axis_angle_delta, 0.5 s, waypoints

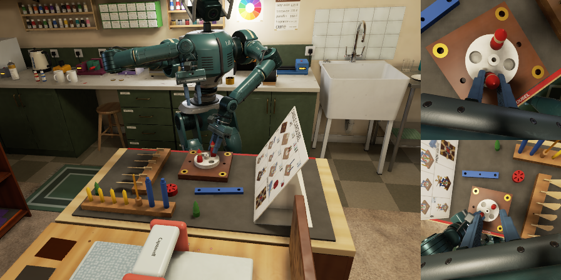R 406 -283 330, 30 -8 -95, -27 -96 0, 32. L 402 -205 88, 4 -43 -90, -100 -9 0, 22. Base. Camera 1396 -754 734, -78 42 -47, 50 87 -5

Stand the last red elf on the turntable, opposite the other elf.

right position: 0.0 -0.1 -0.1
left position: 0.0 0.0 -1.4; gripper: 0.0
base: 0.0 0.0 0.0
